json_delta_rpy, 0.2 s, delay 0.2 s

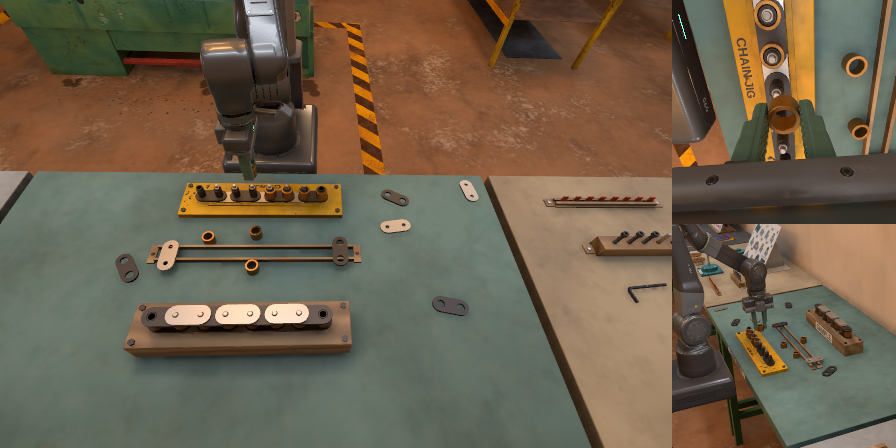R 316 -11 119, 1 0 -100, 100 1 1, 26. Base. Camera 837 140 626, -60 5 -80, 2 100 5

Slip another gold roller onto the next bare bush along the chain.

{"arm": {"position": {"x": 0.0, "y": -0.5, "z": -6.0}, "grip": 0.00}}
